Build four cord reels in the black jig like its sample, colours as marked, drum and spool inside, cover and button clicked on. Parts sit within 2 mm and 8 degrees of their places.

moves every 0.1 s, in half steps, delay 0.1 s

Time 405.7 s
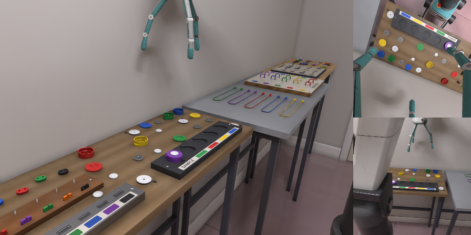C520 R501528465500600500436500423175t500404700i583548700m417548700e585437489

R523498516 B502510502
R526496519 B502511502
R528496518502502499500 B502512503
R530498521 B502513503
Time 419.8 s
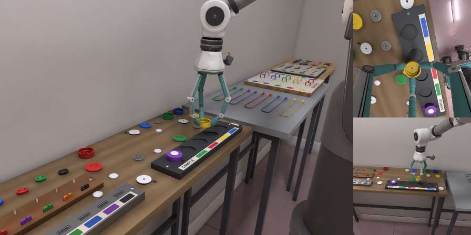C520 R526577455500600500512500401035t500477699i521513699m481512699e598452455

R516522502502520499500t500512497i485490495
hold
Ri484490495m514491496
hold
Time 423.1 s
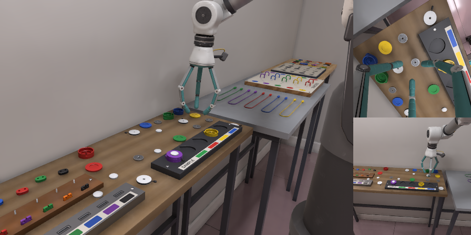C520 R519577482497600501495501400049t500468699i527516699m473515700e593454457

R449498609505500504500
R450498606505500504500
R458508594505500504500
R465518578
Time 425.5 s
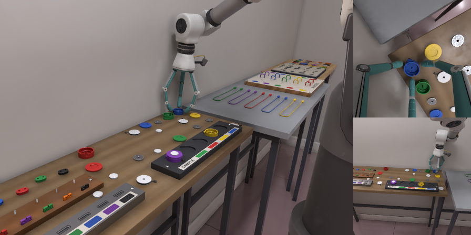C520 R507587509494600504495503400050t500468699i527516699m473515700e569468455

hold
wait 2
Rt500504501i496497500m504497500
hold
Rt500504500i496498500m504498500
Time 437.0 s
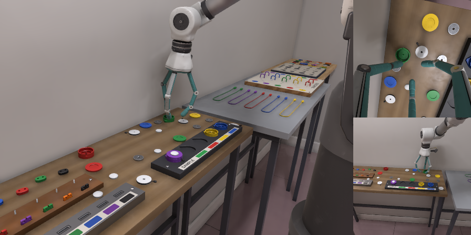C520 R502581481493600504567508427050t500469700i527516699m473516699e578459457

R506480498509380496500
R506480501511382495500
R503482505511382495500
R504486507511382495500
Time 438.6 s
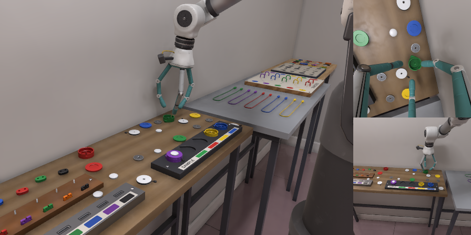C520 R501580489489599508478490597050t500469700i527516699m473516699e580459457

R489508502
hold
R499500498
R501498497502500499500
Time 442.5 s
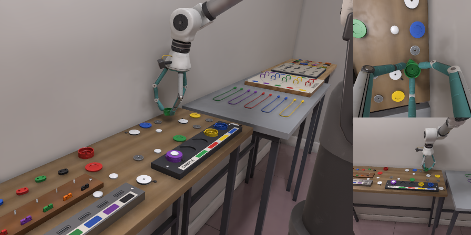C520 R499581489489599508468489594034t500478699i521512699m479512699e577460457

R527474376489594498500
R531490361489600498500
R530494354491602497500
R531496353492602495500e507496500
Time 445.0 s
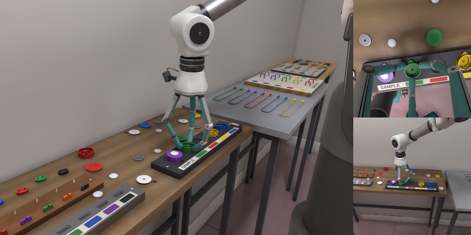C520 R512585429503600503595497531034t500478699i521512699m479513699e576462457

R501498497t500506499i491495498m509495498
R501494497t500500501i500500501m500500501
Rt500499500i501500500m499500500
R501494497t500499499i501501499m499501499
R501490497t500498499i501501499m499501499
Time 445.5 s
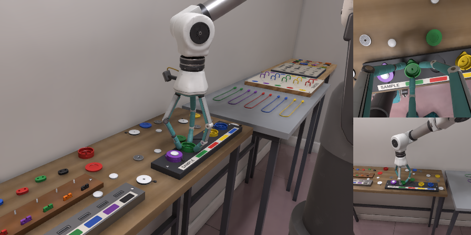C520 R512585429503600503595497531037t500476700i522513700m478513700e577462457

R501482497500502500500t500497500i502501500m498501500
R498472497501508502500t500494500i504502500m496502500
R492464495501520502500
R472462494502542503500t500496500m498501500
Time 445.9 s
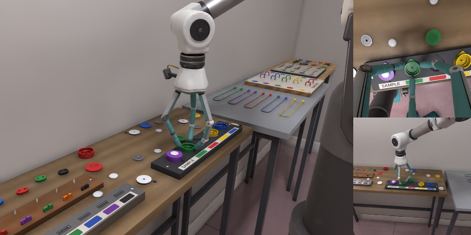C520 R512583429502600503595497530044t500472699i525514699m475515699e578461457

R447466489503568505500t500499501
R425476484504586509500t500499501e456510498
R414486482502596511500e442516495
R408494483502600511500e438522493
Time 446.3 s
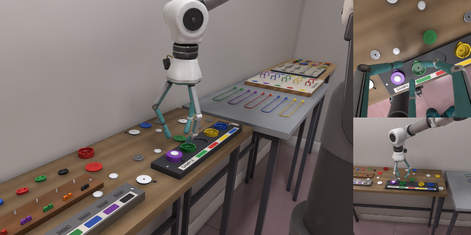C520 R505577428501600504600499498049t500469700i527516699m473516699e574461457

R407496482500602512500e439526490
R407498482500604512500e437526488
R406498480499604513500e438526485
R404496481499604513500
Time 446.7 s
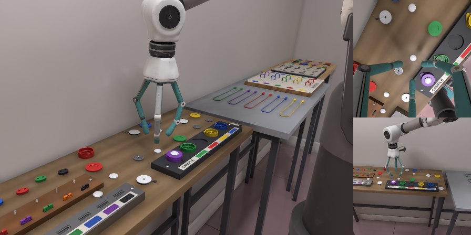C520 R489577426497600505583505444050t500469700i527516699m473516699e563464456

R407496482497604514500
R407498482497602514500
R407498482495602515500
R407500482493602514500
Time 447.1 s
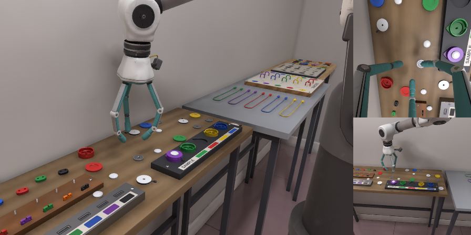C520 R474577423494600506538508408050t500469700i527516699m473516699e553469452

R410504482493602514500e441528472
R424514485494592513500
R441524486495578510500
R466528491495552508500
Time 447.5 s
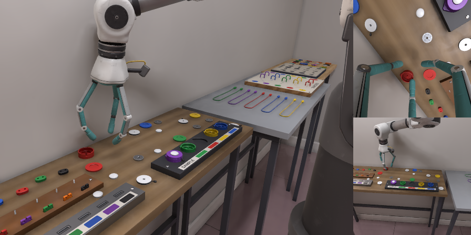C520 R458578421490599507481505402050t500469700i527516699m473516699e542474448

R484526494
hold
R501508497501504502500
hold
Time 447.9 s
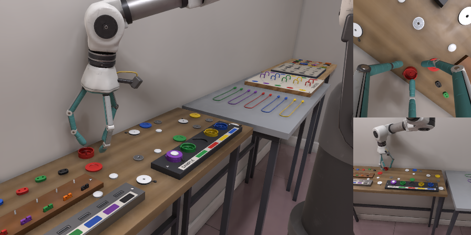C520 R454582420489599508460502409050t500469700i527516699m473516699e539478445

hold
hold
R501500497t500503500i499499501m501499501
R501502497t500505500i494496501m506496501
R501504497t500505500i496498500m504497500
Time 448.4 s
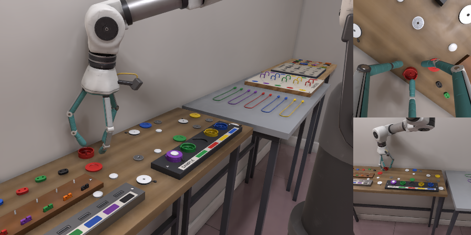C520 R454583420488599508459503409049t500469700i527516699m474516699e539478445

R501506497t500505500i495497500m505497500
R501510497t500505500i496498500m504498500
R501514497t500510497i486492496m514492496
R501516497t500502500i498499500m502499500
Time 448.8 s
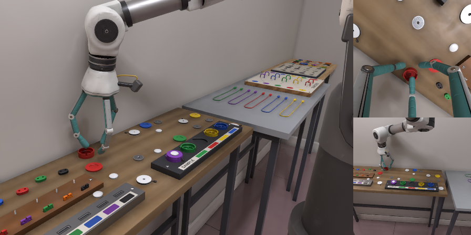C520 R454584420488599508459503409034t500477700i520512700m480512700e539479444

R501518497
R501516497
R501512497
R507506496
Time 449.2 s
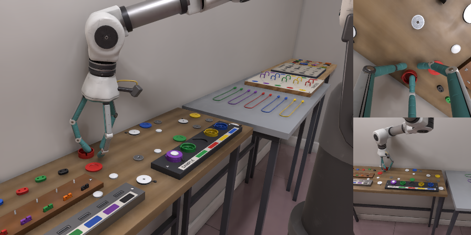C520 R454587420489599508459503409029t500479699i518510700m482510700e539480444

R516502495
R529500493
R538498489
R545498488
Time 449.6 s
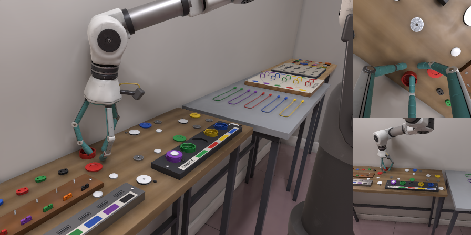C520 R456589420488599508459503409029t500479700i518511700m482511700e540481444

R547498488
R547498488
R547498488
R546498487
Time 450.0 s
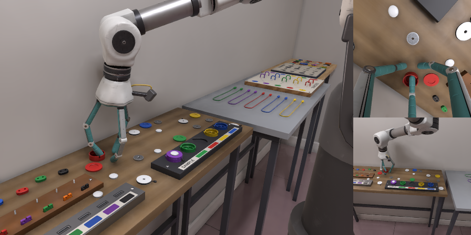C520 R463589418488599508459503409029t500479700i518511700m482511700e546480446

R545498488
R538498489e526490511
R532496491
R520484494
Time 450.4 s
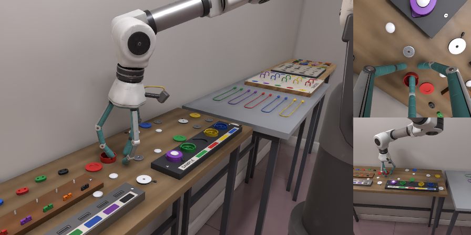C520 R470589417488599508459503409029t500479700i518511700m482511700e551480448

R511476495
R504478495
R501486497
hold
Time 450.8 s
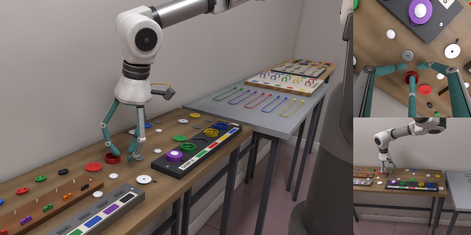C520 R473586416488599508459503409029t500479700i518511700m482511700e553478449

hold
hold
R501482497499500498500t500498500i502501500m498501500
R496466498497502495500t500492500i507504500m493504500
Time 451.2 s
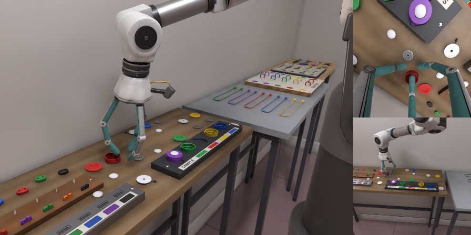C520 R473586416488599508459503409029t500479700i518511700m482511700e553478449

R484450501493506490500t500490500i509505500m491505500
R469450503490508488500t500493500
R456472505489510486500
R451500505489508486500
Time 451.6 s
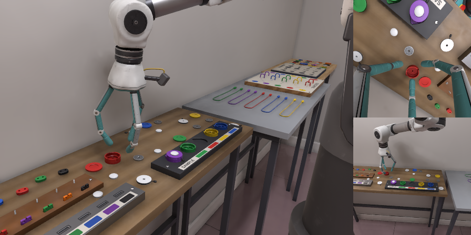C520 R470579417494600504456501410050t500469700i527516700m473516700e551476450

R463518502492506488500
R480522499
R493514497
hold
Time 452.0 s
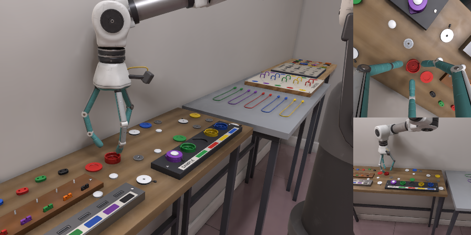C520 R465581417500600500453500412050t500469700i527516700m473516700e543477447

hold
hold
hold
R502498499500466500500
R502498499500434500500
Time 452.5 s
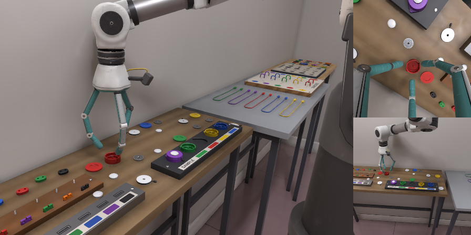C520 R465582417500600500453500412050t500469700i527516700m473516700e543478446

R501498497500406500500
R501498497500398500500e493482504
R500498496500394500500
R499496498500400500500
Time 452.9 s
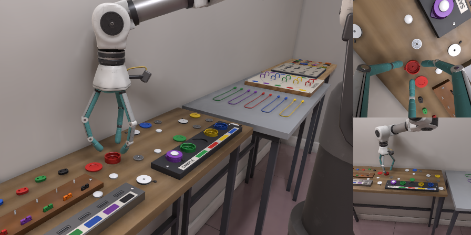C520 R465582417500600500495500400050t500469700i527516700m473516700e542477447

R501498497500428500500
R501496497500460500500
hold
hold
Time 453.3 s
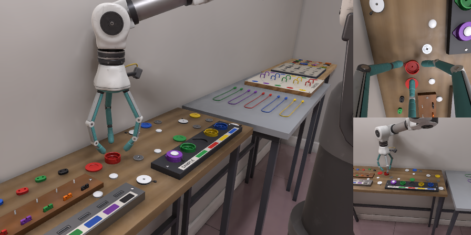C520 R465582417500600500539500408050t500469700i527516700m473516700e541475447

R501498497
hold
R501500494505512508500
R504504488511534521500
R505510485515542526500
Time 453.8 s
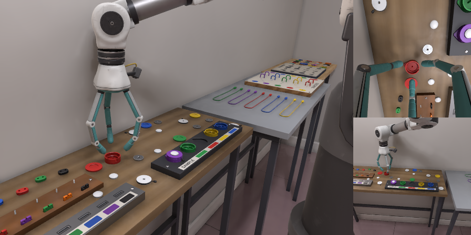C520 R465582417499600500539501408050t500469700i527516700m473516700e542475447

R504516488510534520500
R502520492
R500526496
R501524497
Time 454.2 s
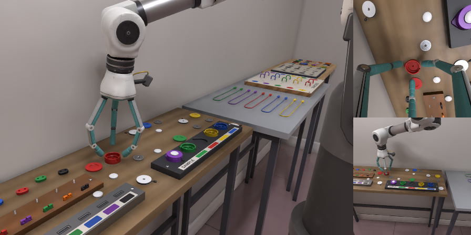C520 R465584416489599508520510403050t500469700i527516700m473516700e545476448

R501518497
R501510497
hold
hold
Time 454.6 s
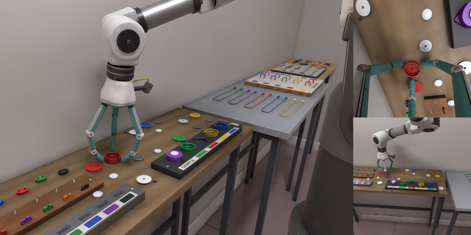C520 R465588416489599508520510402050t500469700i527516700m473516700e545478447

hold
Rt500503500i497498500m503498500
Rt500505500i495497500m505497500
Rt500505500
Rt500505500i495497500m505497500
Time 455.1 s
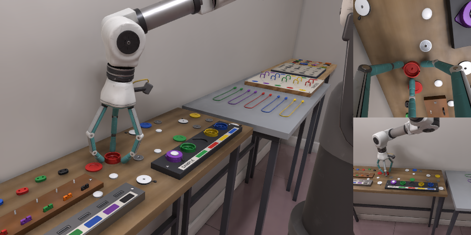C520 R465588416489599508520510402044t500472700i525514700m475514700e545478447

Rt500505500i495497500m505497500
Rt500501500i499500500m505497500
Rt500505499i494496498m506496498
Rt500510496i487492495m513493495
Rt500513496i484491494m515492494
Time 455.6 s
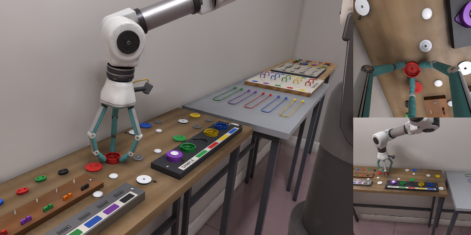C520 R465588416489599508520510402037t500475700i522512700m479512700e545478447

R501494497
R501490497i484491495m515491495
R501484497
R501476497i484491495
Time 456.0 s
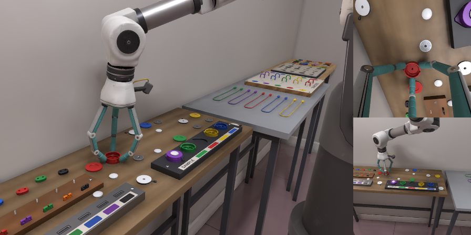C520 R465588416489599508520510402034t500477699i521512699m480512699e545478447

R502464499500498500500
R506454501500496500500t500512497i483491495m516490495
R529444512501492497500i483490494m517490494
R557444525500486496500t500513497i482490494
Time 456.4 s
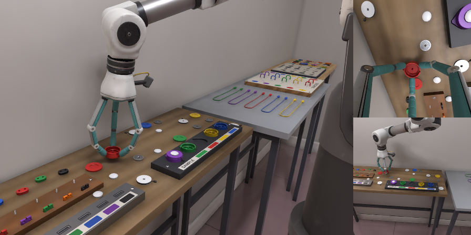C520 R465583416488599508521510403034t500477699i521512699m480512699e546476448

R590456539498482494500e588456536
R612474551498480494500e609456536
R627490556497478495500
R634496559498478494500
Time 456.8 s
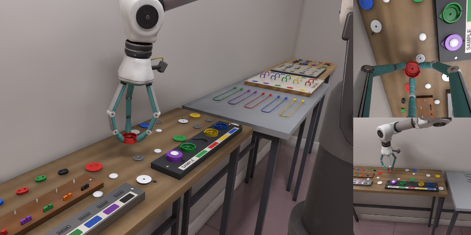C520 R477576422490599506529509405034t500477699i520512699m480512699e558469453

R635498560498478494500
R635498560497478492500
R634498559496476493500
R631500558496478493500
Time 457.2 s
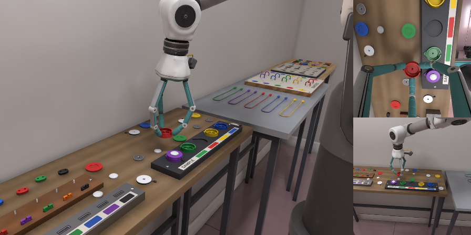C520 R499576432493600504541507409034t500477699i520512699m480512699e579464456

R613512549497480495500
R587524539500484496500
R553528523501488497500
R525526510m518491494
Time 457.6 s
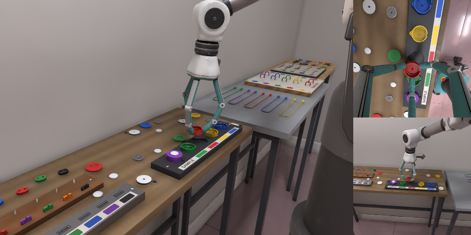C520 R518578441495600501552504415034t500477699i520512699m480512699e597460455

R508516502
hold
R501500497500500500500
hold
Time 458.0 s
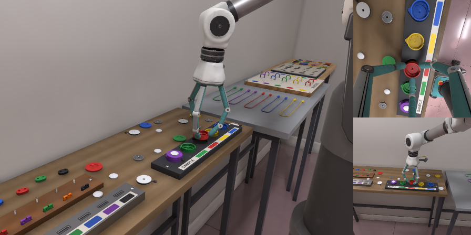C520 R522581443496600501555503416034t500477699i521512699m480512699e598460454

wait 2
R501504497
R499510498
R499516498
R499516498e494502502
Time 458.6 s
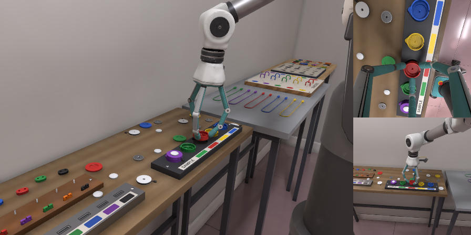C520 R522582443496600501554503416034t500477699i521512699m480512699e598461454

R501514497e494500502
R501508497
R501504497
hold
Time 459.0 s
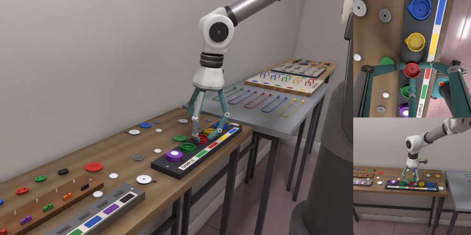C520 R521585443496600501554503416034t500477699i521512699m480512699e596461455

hold
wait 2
R501496497t500506498i491495497m509495497
R501494497t500499500i500500501m500500501
R501492497i501500500m499500500
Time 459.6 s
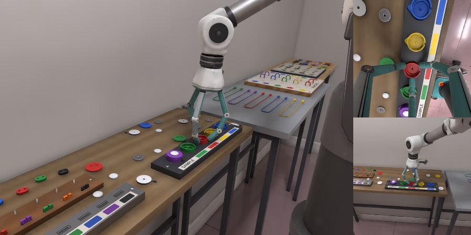C520 R521585443496600501554503416034t500477699i521512699m480512699e596461455

Rt500499500i501501500m499501500
R501488497t500498500i501501499m499501499
R501482497t500497500i502501500m498501500
R500468500t500495500i504502500m496503500
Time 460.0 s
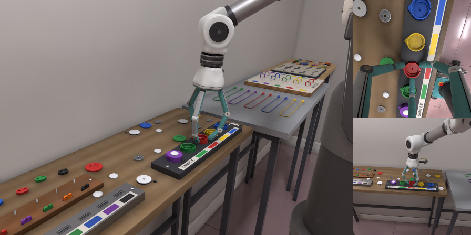C520 R521585443496600501554503416039t500474699i522513699m477513699e596461455

R501460509i504502500m496502500
R501460538499500498500
R500468569
R499478594500500496500t500499500
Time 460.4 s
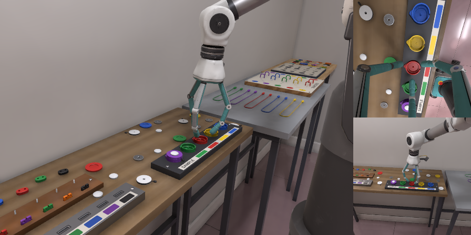C520 R522579445496600501555503416049t500469699i526515699m473515699e599459455

R499488605
R500494610500500496500
R500498607
R499508598501500497500
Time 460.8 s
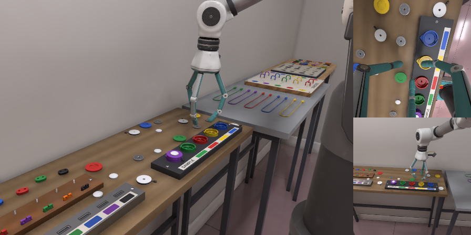C520 R521577462498600500555501416050t500468699i527515699m473515699e599458455

R501520583501500497500
R500524552
R500522526
R500514507
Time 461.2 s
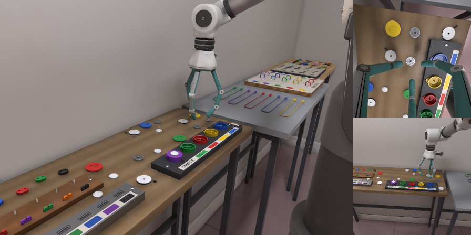C520 R522580476500600500555500416050t500468699i527515699m473515699e595460455

hold
R501500497
hold
hold
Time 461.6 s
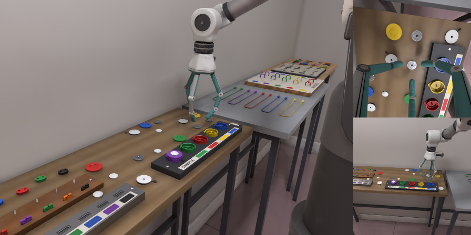C520 R521582478500600500555500416050t500468699i527515699m473515699e594461455

R501502497t500504500i496498500m504498500
R501506497
R501518497t500504500i496498500m504498500e487508501
R500526496t500504500i496498500m504498500e484510501
R500530496t500499500i500499500m501500500
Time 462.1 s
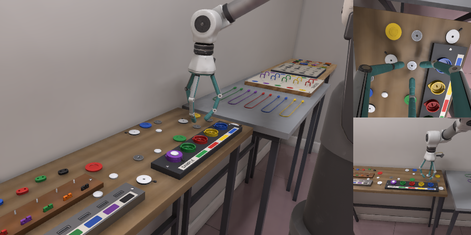C520 R522583478500600500555500416041t500473699i523513699m477513699e593461455

R500530496t500509497i487493496m513493496
R502524496t500502500i499499500m501499500
R502516496t500506499i492496498m508495498
R501508497t500497502i506503502m494503502
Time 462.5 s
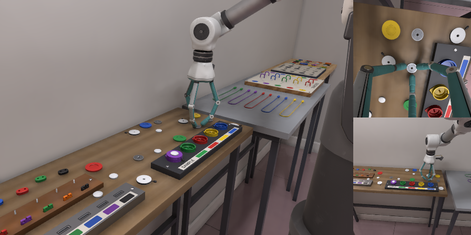C520 R521589477500600500555500416024t500479698i515509697m485509697e591463455

hold
hold
Ri503502501m496502501
Ri503502501
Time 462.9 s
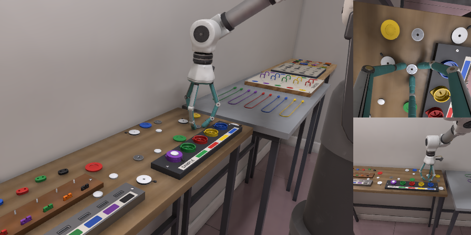C520 R521590477500600500555500416032t500478699i519511699m481511699e590464455

hold
Rt500504501i497499501m502498501
Ri497498501m503498501
Rt500505500i496498500m504498500
R502502496t500506500i495497500m505497500
Rt500506500i495497500m505497500
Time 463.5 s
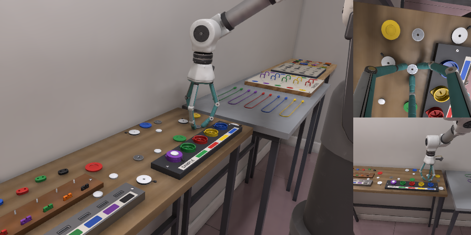C520 R521589478500600500555500416025t500481700i517510700m483510700e590464455

Rt500501500i500499500m504497500
Rt500506497i493496497m507496497
Rt500508496i491494496m509495496
R502500496t500508497i491495497m508496497
R502496496
